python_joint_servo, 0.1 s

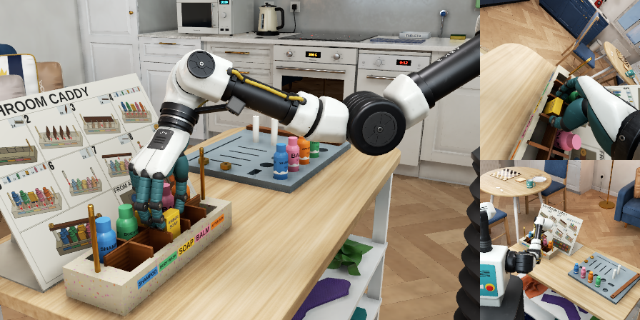R joints 56 1 62 29 -91 -48, 668 -172 88, -2 0 -100, 59 81 -1, 45, tips 15 17 125, 23 77 126, 6 77 126, -10 40 66, -21 38 59. Torso joints 294. Base. Camera 642 578 429, -12 -94 -32, -99 13 -1
arm.servo_j([0.984, 0.020, 1.082, 0.511, -1.586, -0.838])
arm.gripper.move(0.045)
arm.move_thumb(0.015, 0.017, 0.125)
arm.move_index(0.023, 0.077, 0.126)
arm.move_middle(0.006, 0.077, 0.126)
arm.move_ring(-0.010, 0.040, 0.066)
arm.move_little(-0.021, 0.038, 0.059)
torso.move(0.294)
base.move(0.000, 0.000, 0.000)

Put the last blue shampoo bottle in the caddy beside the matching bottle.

arm.servo_j([0.968, 0.038, 1.168, 0.518, -1.637, -0.782])
arm.move_little(-0.021, 0.039, 0.059)
